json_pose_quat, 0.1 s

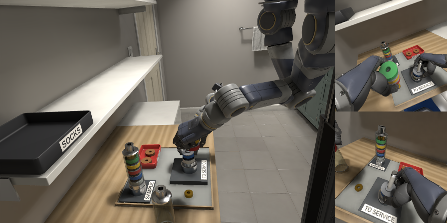R 432 -29 111, 0 42 -91, 100 0 0, 28, tips 17 15 124, 15 72 125, 6 45 63, -10 43 55, -22 42 50. L 400 104 232, 0 -38 -93, -100 0 0, 41, tips 15 -18 124, 24 -73 125, 6 -74 125, -10 -43 56, -22 -42 51. Base. Camera 346 735 632, 18 -90 -40, -98 -15 -10
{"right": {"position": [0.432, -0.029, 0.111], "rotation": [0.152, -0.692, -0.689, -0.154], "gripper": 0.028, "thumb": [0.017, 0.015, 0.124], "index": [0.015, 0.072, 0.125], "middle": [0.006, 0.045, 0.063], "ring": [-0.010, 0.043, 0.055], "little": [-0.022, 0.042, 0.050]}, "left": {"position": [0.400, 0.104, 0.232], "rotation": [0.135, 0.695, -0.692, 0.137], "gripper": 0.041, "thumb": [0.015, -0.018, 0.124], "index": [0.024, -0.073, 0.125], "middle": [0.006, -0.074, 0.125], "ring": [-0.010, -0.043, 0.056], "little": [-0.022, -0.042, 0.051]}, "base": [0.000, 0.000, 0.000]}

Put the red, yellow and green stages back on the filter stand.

{"right": {"position": [0.432, -0.030, 0.110], "rotation": [0.152, -0.695, -0.686, -0.154], "gripper": 0.015, "thumb": [0.017, 0.018, 0.124], "index": [0.016, 0.068, 0.124], "middle": [0.006, 0.045, 0.062], "ring": [-0.011, 0.044, 0.055], "little": [-0.021, 0.041, 0.051]}, "left": {"rotation": [0.135, 0.695, -0.693, 0.137], "gripper": 0.026, "thumb": [0.017, -0.043, 0.118], "index": [0.023, -0.064, 0.123], "middle": [0.006, -0.060, 0.120], "ring": [-0.010, -0.043, 0.055], "little": [-0.021, -0.041, 0.051]}}
